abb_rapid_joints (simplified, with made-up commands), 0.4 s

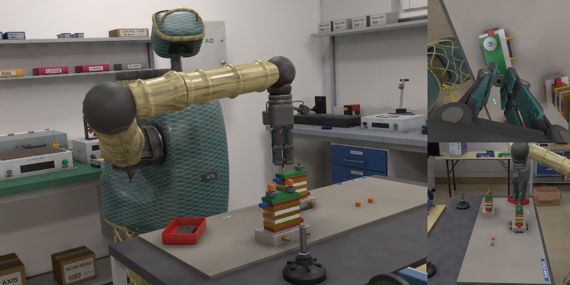R joints 111 34 94 120 -67 -94 -146, 542 -5 158, -1 1 -100, 81 -59 -1, 18. Torso joints 406. Camera 1482 -972 410, -78 61 -15, 62 78 -6
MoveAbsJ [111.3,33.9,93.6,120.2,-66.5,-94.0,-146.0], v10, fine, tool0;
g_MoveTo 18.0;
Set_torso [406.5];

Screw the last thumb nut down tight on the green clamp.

MoveAbsJ [111.0,34.1,93.1,120.7,-67.2,-93.3,-145.9], v30, fine, tool0;
g_MoveTo 0.2;
